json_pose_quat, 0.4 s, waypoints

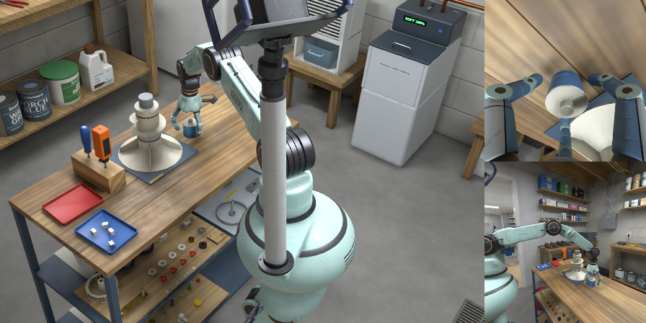R 495 -430 814, 0 0 -100, 0 100 0, 80, tips 0 -48 146, 42 24 146, -42 24 146. Base. Camera -331 1098 2045, 29 -72 -63, -92 -40 3
{"arm": {"position": [0.495, -0.430, 0.814], "rotation": [0.002, 0.000, 1.000, 0.000], "gripper": 0.080, "thumb": [0.000, -0.048, 0.146], "index": [0.042, 0.024, 0.146], "middle": [-0.042, 0.024, 0.146]}, "base": [0.000, 0.000, 0.000]}

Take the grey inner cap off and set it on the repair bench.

{"arm": {"position": [0.495, -0.429, 0.860], "rotation": [0.000, 0.000, 1.000, 0.000], "gripper": 0.081}}
